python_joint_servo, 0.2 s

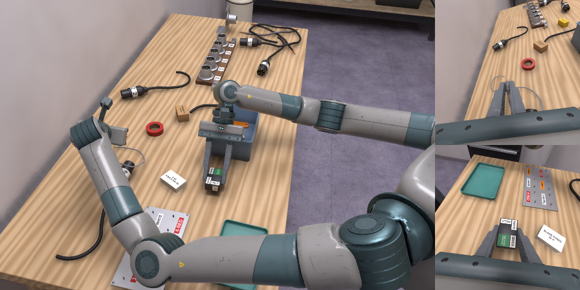R joints 68 -4 -58 65 -88 93 -66, 569 202 41, -42 49 -76, 76 65 0, 45. L joints 58 39 -23 71 -109 72 -38, 850 375 120, 63 -46 -62, -67 -73 -14, 12. Torso joints 588. Base. Camera -41 691 878, 58 -47 -67, -62 -79 2
right.servo_j([1.181, -0.063, -1.013, 1.142, -1.531, 1.630, -1.159])
right.gripper.move(0.045)
left.servo_j([1.005, 0.680, -0.407, 1.243, -1.896, 1.263, -0.666])
left.gripper.move(0.012)
torso.move(0.588)
base.move(0.000, 0.000, 0.000)

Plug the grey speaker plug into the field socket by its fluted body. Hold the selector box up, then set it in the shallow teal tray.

right.servo_j([1.225, -0.054, -0.980, 1.157, -1.509, 1.628, -1.093])
right.gripper.move(0.035)
left.servo_j([1.009, 0.705, -0.405, 1.300, -1.798, 1.337, -0.799])
left.gripper.move(0.000)
